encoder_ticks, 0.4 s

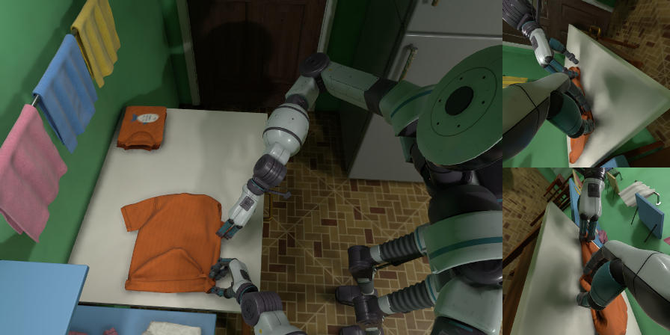R joints 88 54 -85 125 -153 42 -160, 638 -67 807, 42 -2 -91, 43 88 19, 47, tips 21 24 153, 30 92 155, 6 92 154. L joints 93 61 -92 122 34 -25 -21, 666 129 805, 70 -2 -71, 2 100 0, 21, tips 22 -37 153, 30 -79 155, 6 -79 154. Torso joints 415. Base. Camera 559 520 1963, 1 -59 -81, -100 -4 1
3047,2667,1081,3470,304,2525,231,47,21,24,153,30,92,155,6,92,154,3106,2745,1000,3431,2439,1768,1813,21,22,-37,153,30,-79,155,6,-79,154,415,0,0,2048

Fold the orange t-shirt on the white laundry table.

3044,2667,1081,3468,301,2519,231,35,22,30,153,30,84,155,6,85,154,3106,2744,999,3430,2440,1768,1813,8,22,-43,153,30,-70,155,6,-71,154,415,0,0,2048
